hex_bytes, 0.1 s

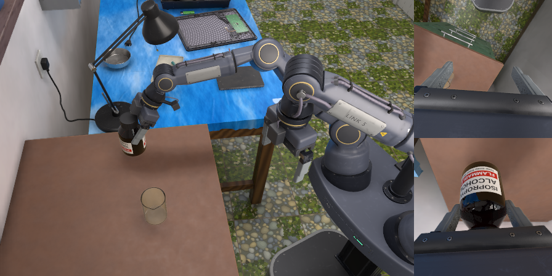R -227 888 833, -52 83 -21, 38 0 -92, 82. L 182 639 526, 0 100 0, 47 0 -88, 110. Camera 999, 2 74 67, 100 -2 0

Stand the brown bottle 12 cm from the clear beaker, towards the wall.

78F90384880080080058F800800800800800800000
